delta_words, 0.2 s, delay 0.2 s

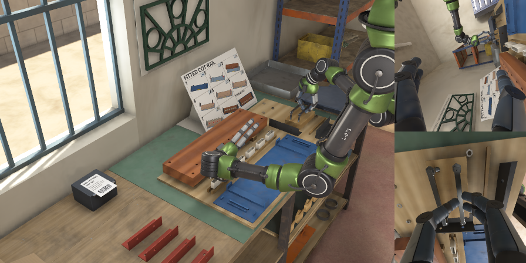R 481 946 1668, 0 100 0, 78 0 -62, 3, tips 0 -10 145, 12 10 146, -12 11 147. L 169 831 1278, 67 -23 71, -18 87 46, 126, tips 0 79 143, 12 -78 145, -12 -78 145. Base. Camera 1033, -1 54 84, 100 2 0

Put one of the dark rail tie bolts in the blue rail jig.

R left 21 up 71 near 21 tipnear 4 ccw 5 tipleft 2 close 3t500514494i500488495m500488495 L right 0t500500500i500500500m500500500 B500500500
